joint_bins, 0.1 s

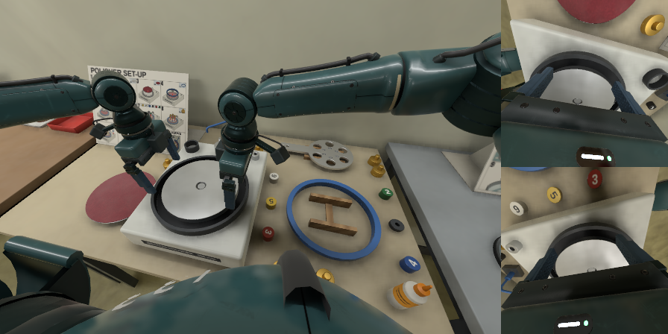R joints 107 -2 -104 90 108 -72 -2, 382 107 924, 0 8 -100, -100 1 0, 110. L joints 115 73 -116 118 100 -81 -48, 385 307 921, 0 -11 -99, 100 0 0, 110. Torso joints 336. Base. Head 12 45. Camera 109 17 1267, 69 15 -71, 21 -98 0

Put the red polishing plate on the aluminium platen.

128 128 128 128 128 128 128 255 128 128 128 128 128 128 128 255 128 128 130 128 128 128
